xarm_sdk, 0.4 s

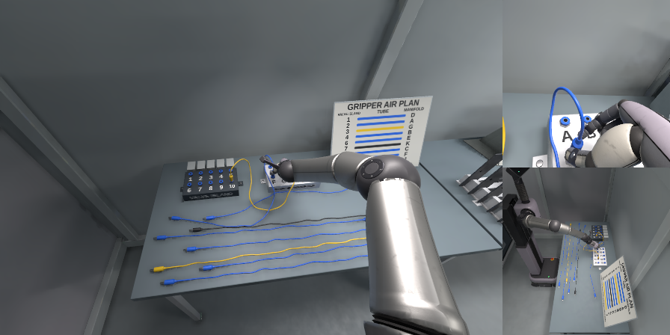R 677 -161 80, 32 38 -86, 77 -64 0, 8, tips 14 25 104, 13 55 106, 6 37 53, -9 36 47. Base. Camera 132 -10 678, 69 -7 -72, -11 -99 0
arm.set_servo_cartesian([677.4, -160.7, 80.4, 179.9, -30.2, 50.1])
arm.set_gripper_position(83)
arm.move_thumb(14.2, 25.5, 104.3)
arm.move_index(12.9, 54.5, 105.5)
arm.move_middle(5.9, 37.4, 53.1)
arm.move_ring(-8.9, 36.1, 47.2)
base.move(0.0, 0.0, 0.0)

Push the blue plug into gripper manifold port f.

arm.set_servo_cartesian([678.7, -160.5, 91.0, 180.2, -19.8, 49.5])
arm.set_gripper_position(89)
arm.move_thumb(12.8, 23.7, 104.2)
arm.move_middle(4.9, 36.4, 61.1)
arm.move_ring(-8.9, 34.2, 54.2)
